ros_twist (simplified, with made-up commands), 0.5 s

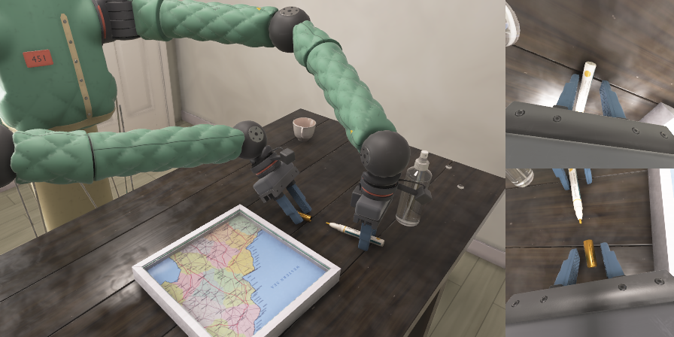R 861 289 916, 65 24 -72, 35 -94 0, 36. L 1008 345 912, 0 0 -100, 34 -94 0, 36. Camera 1365 -247 1494, -67 52 -53, 62 79 0

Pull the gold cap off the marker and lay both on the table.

right_twist: {linear: {x: -0.003, y: -0.001, z: 0.034}, angular: {x: 0.00, y: 0.00, z: 0.00}}
right_gripper: {position: 0.036}
left_twist: {linear: {x: 0.001, y: 0.000, z: 0.034}, angular: {x: 0.00, y: 0.00, z: 0.00}}
left_gripper: {position: 0.036}
